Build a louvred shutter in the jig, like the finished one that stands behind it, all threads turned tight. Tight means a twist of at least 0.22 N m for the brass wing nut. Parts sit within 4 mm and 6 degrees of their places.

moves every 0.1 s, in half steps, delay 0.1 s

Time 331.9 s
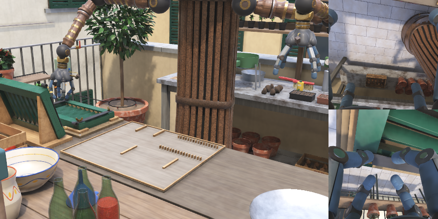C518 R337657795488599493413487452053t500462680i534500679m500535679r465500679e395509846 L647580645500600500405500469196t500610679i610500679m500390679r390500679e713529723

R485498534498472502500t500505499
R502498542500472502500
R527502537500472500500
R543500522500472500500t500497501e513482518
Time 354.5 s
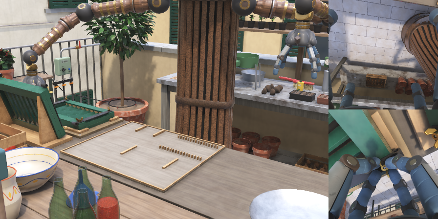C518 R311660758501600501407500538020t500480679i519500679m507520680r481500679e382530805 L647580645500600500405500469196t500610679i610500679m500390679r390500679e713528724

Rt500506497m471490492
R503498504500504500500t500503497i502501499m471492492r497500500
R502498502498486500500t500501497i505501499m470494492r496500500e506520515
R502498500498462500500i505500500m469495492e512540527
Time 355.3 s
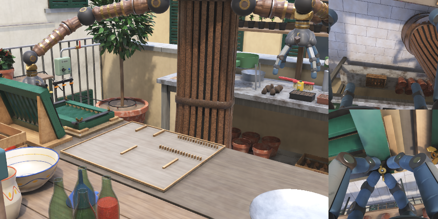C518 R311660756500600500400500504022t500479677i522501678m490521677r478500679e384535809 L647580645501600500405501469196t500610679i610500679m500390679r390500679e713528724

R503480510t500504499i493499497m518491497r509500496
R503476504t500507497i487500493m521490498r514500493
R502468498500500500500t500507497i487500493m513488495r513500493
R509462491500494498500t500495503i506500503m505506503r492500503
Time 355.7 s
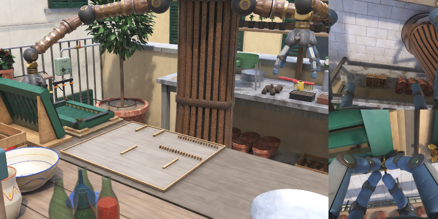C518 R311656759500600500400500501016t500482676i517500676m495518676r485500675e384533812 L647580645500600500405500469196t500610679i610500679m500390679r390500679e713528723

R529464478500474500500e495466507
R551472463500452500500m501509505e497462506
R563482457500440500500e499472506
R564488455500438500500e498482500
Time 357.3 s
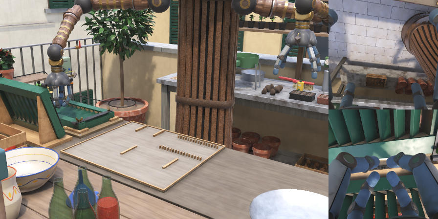C518 R359646720500600500511500401026t500477679i522500678m500523679r477500678e381517804 L647580645500600500405500469196t500610679i610500679m500390679r390500679e713528724

R566502452500436500500e496500456
R564502453500436498500e497502450
R566506454500436498500e499510450
R562502453498438500500e499502448
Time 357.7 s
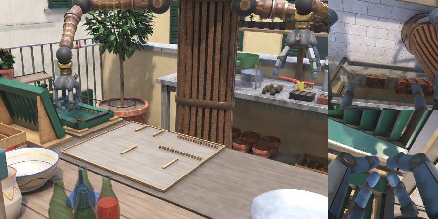C518 R372647710500600500552500415026t500477679i522500678m500523679r477500678e380518795 L647581645500600500405500469196t500610679i610500679m500390679r390500679e713529724

R564510455500440500500e501506445
R559508458500444500500e503508447
R540510468500460500500
R524522487500478500500
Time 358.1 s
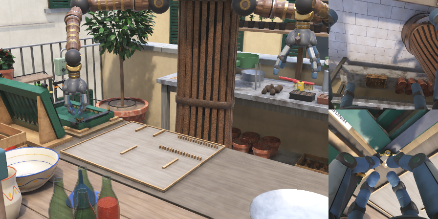C518 R387649698500600500588501453026t500477679i522500678m500523679r477500678e380518783 L648580645500600500405500469196t500610679i610500679m500390679r390500679e713528724

R512514496498490498500
hold
R499498504500500500500
hold
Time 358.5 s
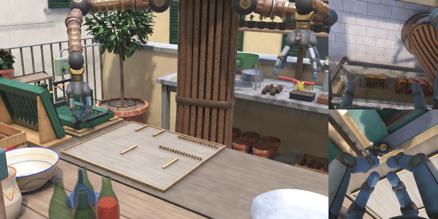C518 R391652696500600500593500463026t500477679i522500678m500523679r477500678e380520781 L648580645500600500405500469196t500610679i610500679m500390679r390500679e713528724

R499500504500502500500t500503500i498500501m500496500r502500501
R493504519500510500500t500504500i497500501r504500501
R487508534500518500500t500503499i497500499m500495498r503500499
R487506536498520500500t500510495i486500492m500485492r514500492
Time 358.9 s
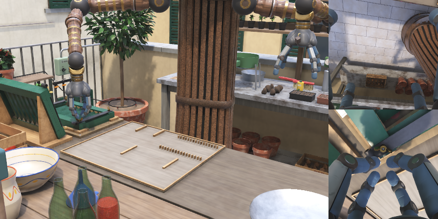C518 R390652698500600501592500460021t500479679i521500679m500520680r478500679e380521782 L648580645500600500405500469196t500610679i610500679m500390679r390500679e713528724

R490502530498516500500t500501500i499500500m500499500r502500500
R494504517500508500500m500503502
R499508506
R500514500
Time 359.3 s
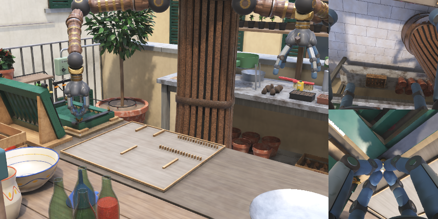C518 R387654704500600500587500450013t500483678i517500678m500515678r484500678e380521787 L648580645500600500405500469196t500610679i610500679m500390679r390500679e713528724

R502516500
R502518502
R501518504
R499514504
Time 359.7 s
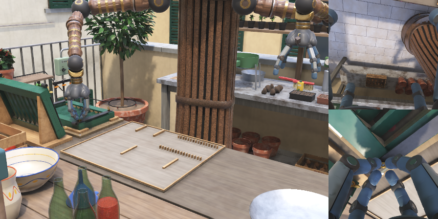C518 R388657703500600500587500450017t500482679i519500679m500519679r482500679e380524787 L648580645500600500405500469196t500610679i610500679m500390679r390500679e713528724

R500508502500504500500e501504490
R500504500500524500500e501504492
R500500502500546500500e503520506
R502498502500570500500e507550533
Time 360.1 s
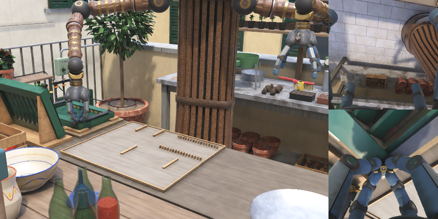C518 R387660703500600500585500447017t500482679i519500679m500519679r482500679e381526786 L648580645500600500405500469196t500610679i610500679m500390679r390500679e713528724

R500498502498590500500
R501500504500598500500r500499499
R500500502500598500500i499504499
R500500502500598500500i498505499r501495499e508530513
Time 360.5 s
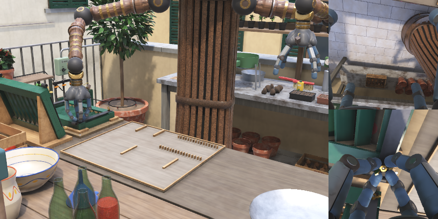C518 R387660704500600500532500405017t500482679i520496680m500519679r480504680e382535793 L648580645500600500405500469196t500610679i610500679m500390679r390500679e713528724

R500500502500598500500i498506499r502494499
R500500502500598500500i498507499
R500498502500598500500i497508499r502492499e510534513
R500500502500598502500
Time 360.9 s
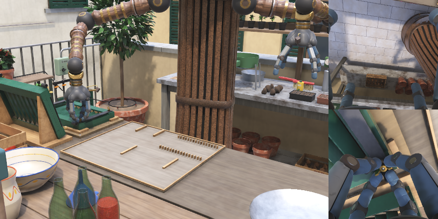C518 R387660704500600500459500409018t500481679i520496679m500519679r480505679e384543797 L648580645500600500405500469196t500610679i610500679m500390679r390500679e713528724

R500500502500600502500i497509499r503491499e512534512
R500498502500600500500i497510498r503490499
R500500502500600500500
R500500500500596500500i496512498r504488498e518540512
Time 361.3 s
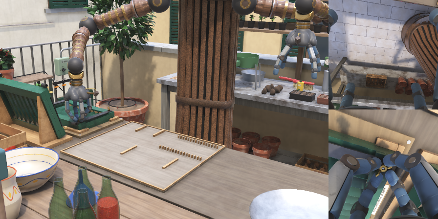C518 R388660704500600500408500461018t500481679i520493679m500519679r480507679e387551800 L648580645500600500405500469196t500610679i610500679m500390679r390500679e713528724

R500500502498566500500
R500500502i496516499r505485498
R500498500500506500500i496516498r505484498
R500500502500500500500i497518499r505483498
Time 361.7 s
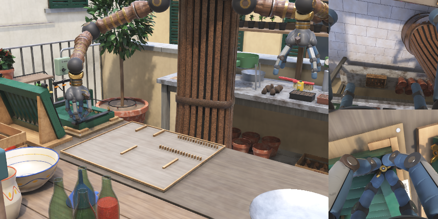C518 R388660704500600500400500507018t500481679i519491678m500519679r480509679e390556803 L648580645500600500405500469196t500610679i610500679m500390679r390500679e713528724

R500500502i498519499r505482498
Ri499520499r505481498
Ri499521499r505480497
Ri499522499r505479497
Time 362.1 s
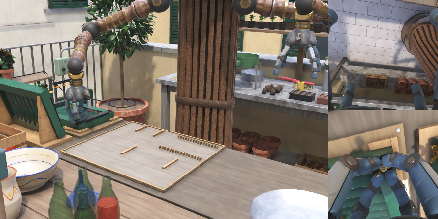C518 R388660704500600500400500506018t500481679i518492678m500519679r480508679e390556803 L648580645500600500405500469196t500610679i610500679m500390679r390500679e713528724

Rt500499500i499524499r505477497
R500500500500478500500t500496500i504525499m500504500r501476497
R500500500500440500500i504526498r500476496
R500498502500422500500i505526498r500475496e486468486
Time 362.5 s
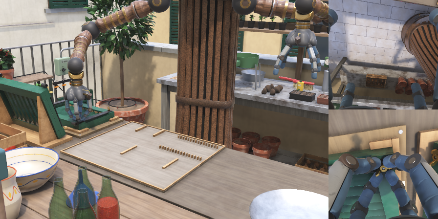C518 R388660704500600500400500491021t500479679i518496678m500520679r480504679e389555802 L648580645500600500405500469196t500610679i610500679m500390679r390500679e713528724

R498496502498424500500i506526498r499475496e484462486
R498492502500446500500i505522499
R503492504500478500500i500513498r502483496
R502488502i500495502r500505502
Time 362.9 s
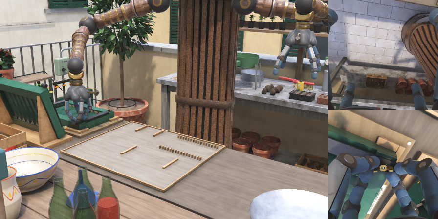C518 R387659703500600500416500445025t500478679i524522676m500523679r478479675e386548800 L648580645500600500405500469196t500610679i610500679m500390679r390500679e713528724

R500482502i499483503r499515504
R500474502i498481502r499517504
R501466504500500498500i498486501r499511502
R510464511500486500500i499492500r500509501
